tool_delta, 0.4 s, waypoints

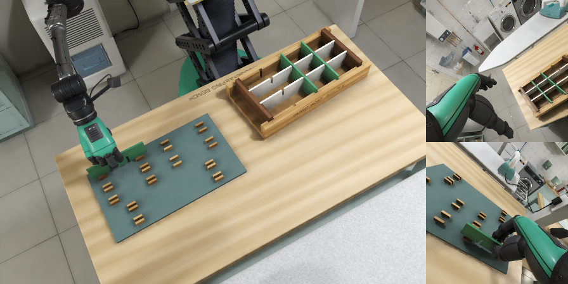R -345 972 535, 0 100 0, 48 0 -88, 1, tips 15 39 124, 24 54 126, 6 54 126, -10 40 61, -21 40 55. L 273 653 953, 0 100 0, -50 0 87, 96, tips 15 12 123, 21 -106 124, 4 -106 125, -13 -107 122, -28 -104 102. Camera 1038, -8 86 50, 100 9 0

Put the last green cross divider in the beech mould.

R523501430500500499499t502512496i498494498m500494497r500500497l500500498 L500499500500500500500
